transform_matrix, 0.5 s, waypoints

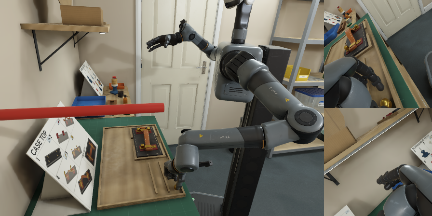R 461 -119 1329, 35 85 -40, 91 -40 -5, 96, tips 17 -13 122, 29 106 123, 6 107 125, -18 107 121. L 255 396 854, -1 -1 -100, -50 87 0, 15, tips 17 -24 124, 25 -68 125, 6 -44 75, -13 -40 67. Base. Camera 218 1036 1440, 15 -91 -38, -98 -19 5
right matrix: 0.203 0.914 0.352 0.461 0.346 -0.404 0.847 -0.119 0.916 -0.051 -0.398 1.329; gripper: 0.096; thumb: 0.017 -0.013 0.122; index: 0.029 0.106 0.123; middle: 0.006 0.107 0.125; ring: -0.018 0.107 0.121
left matrix: -0.865 -0.501 -0.011 0.255 -0.501 0.865 -0.007 0.396 0.013 -0.001 -1.000 0.854; gripper: 0.015; thumb: 0.017 -0.024 0.124; index: 0.025 -0.068 0.125; middle: 0.006 -0.044 0.075; ring: -0.013 -0.040 0.067
base: 0.000 0.000 0.000

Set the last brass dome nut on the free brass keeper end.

right matrix: 0.204 0.914 0.352 0.461 0.346 -0.404 0.847 -0.118 0.916 -0.051 -0.398 1.329
left matrix: -0.866 -0.501 -0.010 0.257 -0.501 0.866 -0.009 0.400 0.013 -0.003 -1.000 0.854; gripper: 0.016; ring: -0.013 -0.040 0.066
